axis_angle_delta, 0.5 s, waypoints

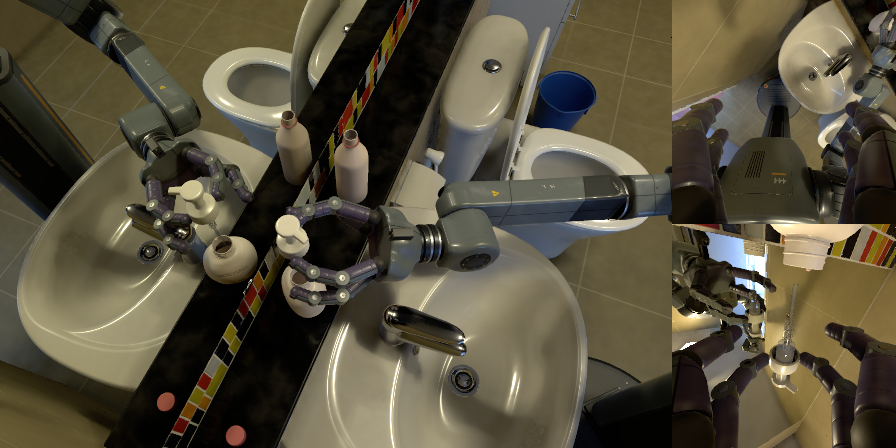R 605 -478 210, 94 -25 21, 29 94 -16, 104, tips 22 -62 176, 22 62 176, -22 29 179, -22 -29 179. L 367 -51 523, 0 0 -100, 0 -100 0, 151, tips 22 88 176, 22 -88 176, -22 -88 176, -22 88 176. Camera 647 -156 856, -14 -46 -88, -93 37 -4

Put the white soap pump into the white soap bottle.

right position: -0.1 0.1 -4.9; rotation: 0.92 -0.35 0.16 1.5; gripper: 10.4; thumb: 0.0 0.0 0.0; index: 0.0 0.0 0.0; middle: 0.0 -1.0 -0.2; ring: 0.0 1.1 -0.2
left position: 0.0 0.0 0.0
